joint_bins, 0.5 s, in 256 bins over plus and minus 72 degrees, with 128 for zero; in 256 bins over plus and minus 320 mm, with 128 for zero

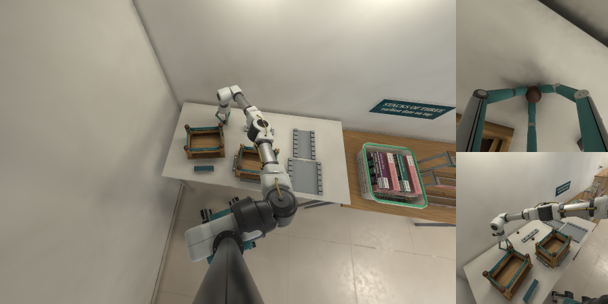R joints 69 20 -71 26 -109 77 -57, 716 -241 15, 0 0 -100, -47 -88 0, 25, tips 0 -17 199, 18 11 200, -16 9 200. Torso joints 453. Base. Camera 36 -27 1133, 36 -13 -92, -34 -94 0

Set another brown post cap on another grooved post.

136 143 127 159 130 144 144 12 128 130 127 126 127 127 130 127 127 128 128 128 128
